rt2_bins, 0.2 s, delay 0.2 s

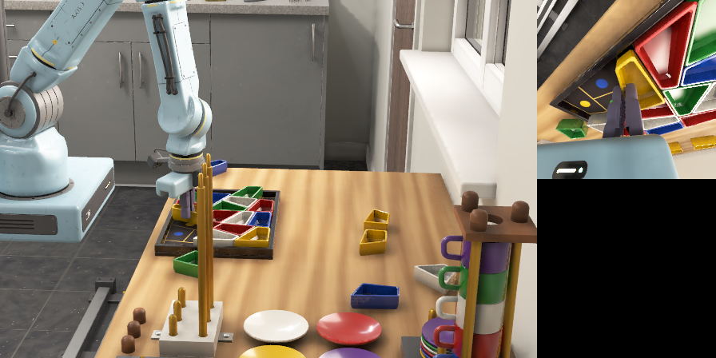R 396 -92 44, 1 2 -100, 43 90 3, 3. Base. Camera 633 -1724 678, -5 94 -33, 100 5 1

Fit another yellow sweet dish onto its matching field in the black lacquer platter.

0 128 128 125 128 128 128 255 128 128 128
